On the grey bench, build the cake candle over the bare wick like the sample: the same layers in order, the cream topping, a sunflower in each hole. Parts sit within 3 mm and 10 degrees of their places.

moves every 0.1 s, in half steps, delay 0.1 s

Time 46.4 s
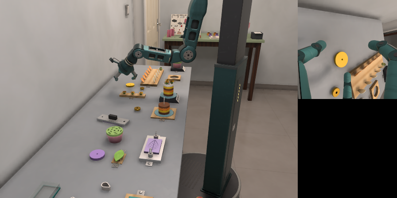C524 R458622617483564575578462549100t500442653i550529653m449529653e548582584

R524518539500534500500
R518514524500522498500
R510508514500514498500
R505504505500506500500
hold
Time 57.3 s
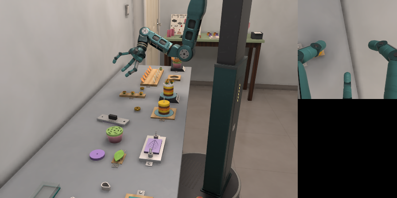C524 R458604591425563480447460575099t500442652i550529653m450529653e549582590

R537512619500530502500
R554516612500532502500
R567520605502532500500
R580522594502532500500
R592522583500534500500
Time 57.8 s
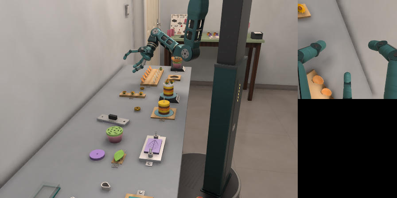C524 R471608624422562502470460587099t500442652i550529653m450529653e554582591

R605524567500536500500
R613526551502536500500
R620530527502538500500
R620534504500540500500
R616538478500542500500
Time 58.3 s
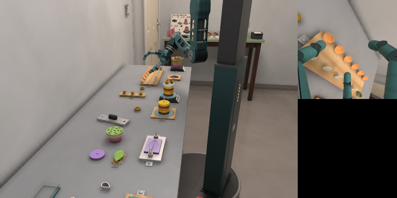C524 R502615639426562527501460592099t500442652i550529653m450529653e562582579

R605540458502540500500
R579536446502536500500
R552534444500530500500
R528528456500520498500
R514520474500512498500
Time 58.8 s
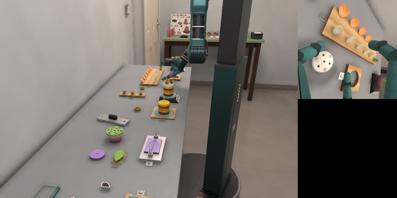C524 R524625628438561550530460587099t500442652i550529653m450529653e556576552

R505510488
hold
hold
hold
R500524498t500506501i495497500m504498500
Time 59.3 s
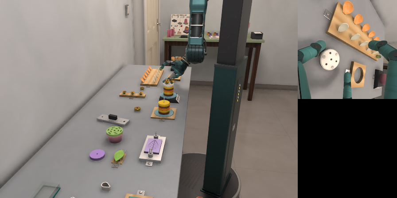C524 R525627626440561552533460586099t500442652i550529653m450529653e553574547

R500548498t500512501i491495500m509495500
R500546498t500512500i490494500m510494500
R500530500t500511500i490494500m510494500
R500516500t500512500i490494500m510494500
R500508500t500512500i489494500m511494500
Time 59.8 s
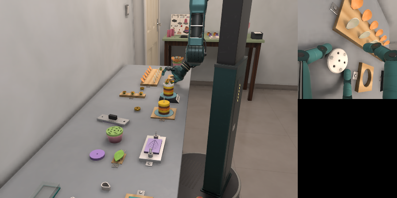C524 R525636625440561552533460586072t500456653i538522653m461523653e553574549

R500506500t500511500i490494500m511494500
Rt500502499i498499499m504498499
R500504500t500505498i497498498m508495497
Rt500509497i494497497m512493496
R500504500t500509497
hold
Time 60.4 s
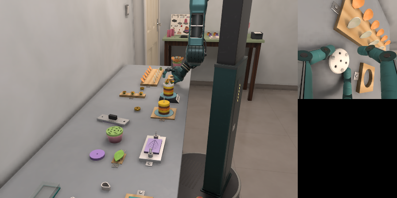C524 R525636625440561552533460586058t500462653i527516651m464521653e553574549

R500498500
R500490500
R500478500
R500470500
R500460500
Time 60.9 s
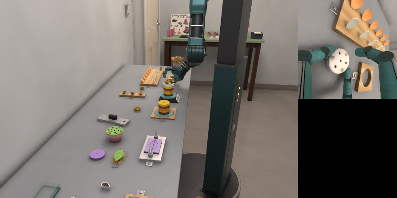C524 R525634625440561552533460586054t500462652i524514650m465520652e553574548

R500454500
R500464500
R500478500
R500490500
hold
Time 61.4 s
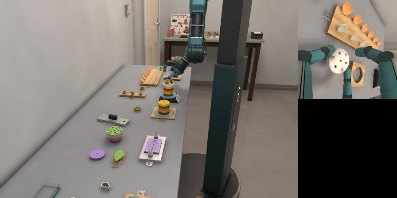C524 R525625625440561551533460586054t500462652i524514650m465520652e553573547

hold
R496494515500498500500
R488488536500496500500
R467480559500494500500
R445474577500490500500
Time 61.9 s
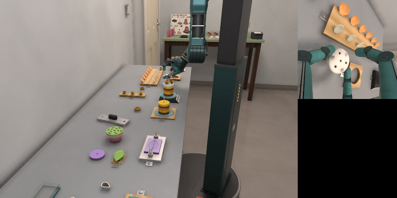C524 R524623629440561551532460586054t500462652i524514650m465520652e556575550

R417470576500488500500
R395468558498488500500
R380468531500490500500
R372468506500490502500
R374472479500490502500
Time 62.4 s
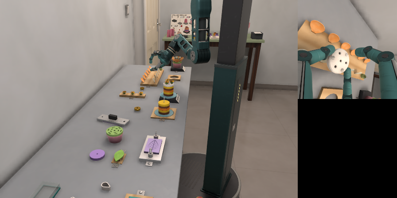C524 R500615645435562544523460589054t500462652i524514650m465520652e564582574

R379474459500490502500
R389476441500490500500
R396476426500490500500
R407478412500490502500
R418480400499490502500
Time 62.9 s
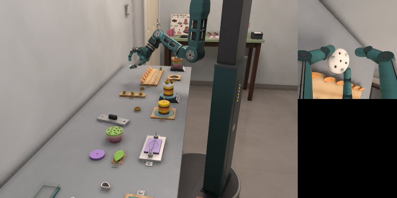C524 R467608633432562539516460590054t500462652i524514650m465520652e559583586

R432482391498490500500
R445482384500490500500
R460484378500490500500
R472484375500490500500
R483484372500492502500
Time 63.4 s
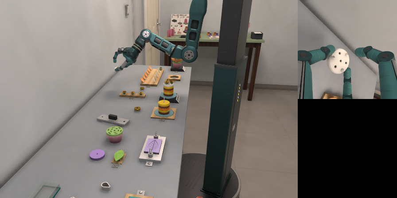C524 R449603602429562533508460591054t500462652i524514650m465520652e553582586

R497484369498492500500
R512486370498490500500
R523486373500490500500
R536488376500492500500
R547488380498492500500
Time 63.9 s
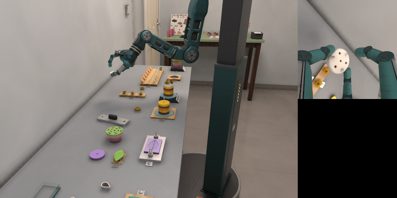C524 R450599567426562528501460592054t500462652i524514650m465520652e551582582

R560490384498490500500
R572490390500490500500
R585492399500490500500
R593494408498490500500
R604496421500492498500
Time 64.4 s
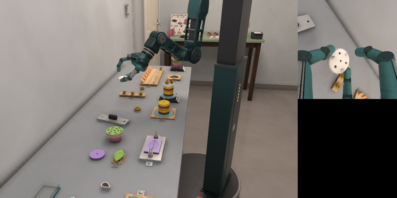C524 R467596536424561522495460592054t500462652i524514650m465520652e554582579

R612498434500492498500
R620504450500490500500
R624510468500490500500
R619520492500490498500
R604534512500490498500
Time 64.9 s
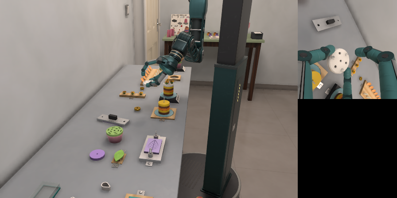C524 R498596519422561516487460591054t500462652i524514650m465520652e560583583

R567550523500492500500
R528558524500494500500
R502548518
R492532508
R494516501
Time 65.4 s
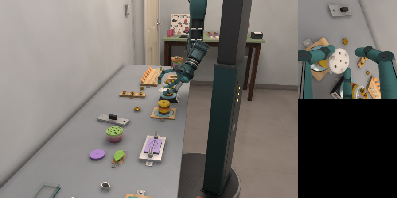C524 R513608524422561511481461590054t500462652i524514650m465520652e561582597

hold
hold
hold
R498506500
R498512500500498498500
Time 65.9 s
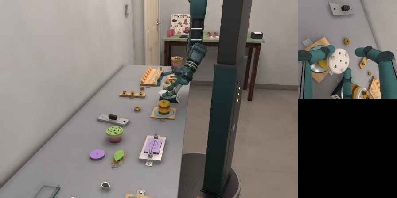C524 R513610524422561511481461590054t500462652i524514650m465520652e562582598

R500516500
R500516500
R500516500
R500520500
R500526500
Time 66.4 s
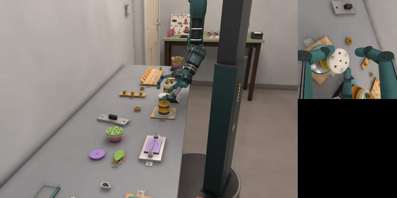C524 R513614524422562510480461590054t500462652i524514650m465520652e562582599

R500528500
R500524500
R500516500
hold
hold
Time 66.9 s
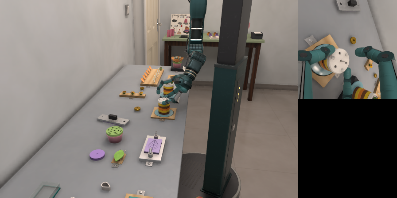C524 R513620524422562510480461590054t500462652i524514650m465520652e562581599

hold
Rt500504499m506497499
R500498500t500499500m501500500
R500496500i501501500m499500500
Rt500499500i502501500m499501500
R500496500t500499500i503502500m498501500
R500492500
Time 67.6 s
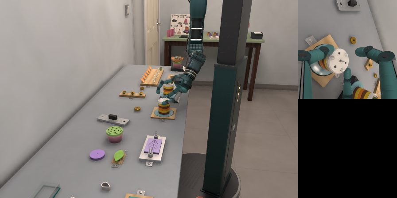C524 R513620524422562510480461590058t500459652i525514650m463521653e562581599

R500478500t500499500
R495468503500504500500t500500499i506504501m501500500
R474474521500518500500t500501500i508504502m502499500
R450486539500534500500t500500501i507504502
R436500557500548500500t500500501i505503502
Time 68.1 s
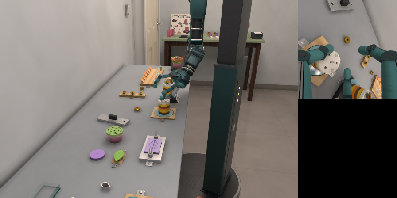C524 R509614527423562517488461591064t500459652i532518651m463521653e562582598

R431510570502554501500
R433518578502556501500
R438522585500558500500
R446522589500558500500
R452524592500558502500
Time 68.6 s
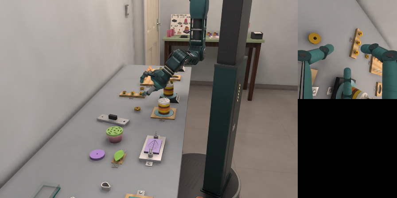C524 R492618549442562553535461585066t500459653i535520653m464521653e564582591

R462526591500558502500
R471526591500554500500
R481522581500546500500
R487518565502538500500
R492514545502526501500
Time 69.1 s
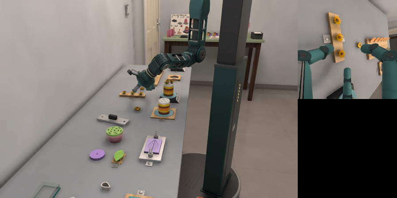C524 R484625573474562574571460558066t500459653i535520653m464521653e561583585

R496508528500516502500
hold
R500500502
hold
hold
R502518500500496500500t500507500i495497500m505497500
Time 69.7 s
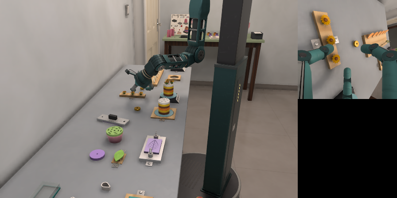C524 R484626578481562576577461551066t500459653i535520653m464521653e559583584

R502532500500492500500t500512500i490494500m510494500
R502532501t500513500i489494500m511494500
R502526501500496500500t500513500i489494500m511494500
R502518500t500513500i489494500m511494500
R500512498t500506500i490494500m510494500
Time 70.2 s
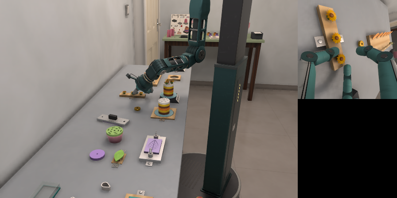C524 R484632578478562576575460554040t500473653i525514653m475515653e561583585

R498508499t500505499i495497499m505497499
R500506500
R500504500t500507497i496498497m505497497
Rt500510496i492495496m510494495
Rt500510496i491495496m511493495
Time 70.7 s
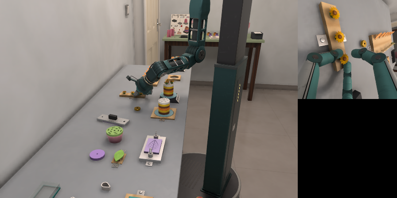C524 R484635578478562576574461554023t500481653i516509652m481511653e560583585

hold
R500494502
R500484502i499500499
R500468500
R500458500
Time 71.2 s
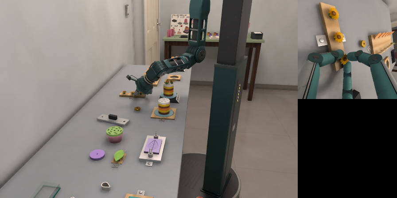C524 R484633578478562575574461554015t500482652i507504648m482511652e561583585

R500462500
R500472500
R500486500
R500496500502500500500
hold
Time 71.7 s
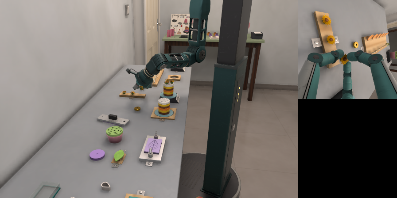C524 R484625578478562575574461554015t500482652i507504647m482511652e561583586

hold
R492494492500494500500
R481488480500486500500
R466484461500472500500
R454484445500460500500
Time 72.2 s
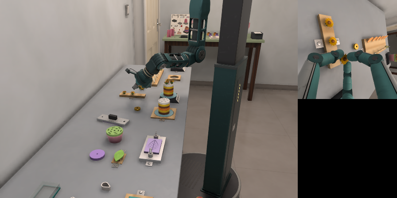C524 R482624576474561575571460558015t500482652i507504647m482511652e560583585

R451486432500452500500
R455488424498446500500
R465490422498444500500
R475490424500446500500
R486490423500446500500
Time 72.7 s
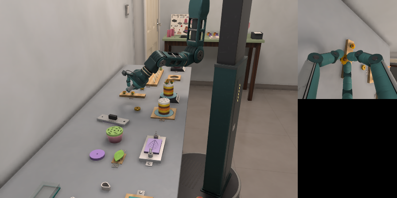C524 R469620557444561556539460583015t500482652i507504647m482511652e558583583

R496490425498444500500
R509492428498444500500
R520492429500446500500
R529492433500446500500
R541494439500444500500
